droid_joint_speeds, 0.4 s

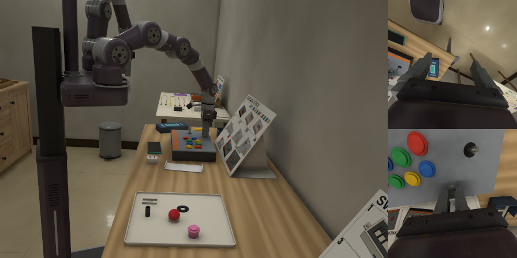R joints -18 63 30 45 0 42 38, 540 -27 930, 0 0 -100, 33 94 0, 17. L joints 47 7 6 138 0 30 -46, 235 373 1169, 0 0 -100, 0 100 0, 94. Torso joints 881. Base. Camera -139 -1321 1380, 41 87 -28, 91 -41 7

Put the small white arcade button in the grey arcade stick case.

[0.00, 0.09, -0.04, -0.06, 0.00, 0.01, 0.00, 1.00, -0.01, 0.01, 0.00, -0.01, 0.00, 0.01, 0.02, 0.00, -0.001, 0.000, 0.000, 0.000]
